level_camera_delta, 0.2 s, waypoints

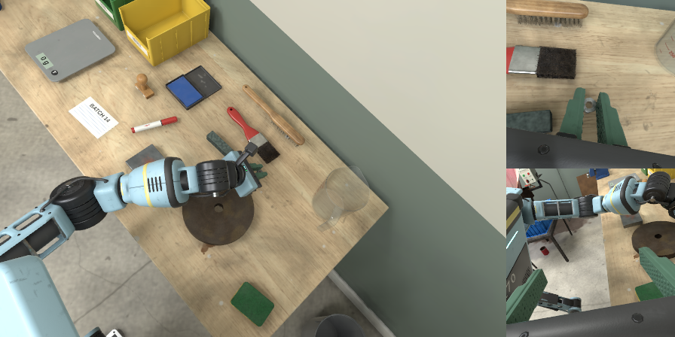R 117 603 -110, -71 36 61, 67 9 73, 110. L 152 840 350, 65 67 37, 50 1 -87, 15. Camera 897, 14 91 39, 99 -15 0

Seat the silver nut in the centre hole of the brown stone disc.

R500500500 L463481467500508500485
